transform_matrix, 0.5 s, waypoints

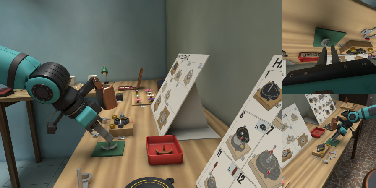R 540 253 43, 44 42 -79, -69 73 0, 14. Camera 776 -276 284, -23 95 -20, 97 22 -5
matrix: -0.577 -0.686 0.444 0.540 -0.545 0.728 0.416 0.253 -0.608 -0.002 -0.794 0.043; gripper: 0.014

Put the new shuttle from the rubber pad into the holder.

matrix: -0.577 -0.685 0.443 0.540 -0.544 0.728 0.417 0.253 -0.608 -0.001 -0.794 0.031; gripper: 0.000
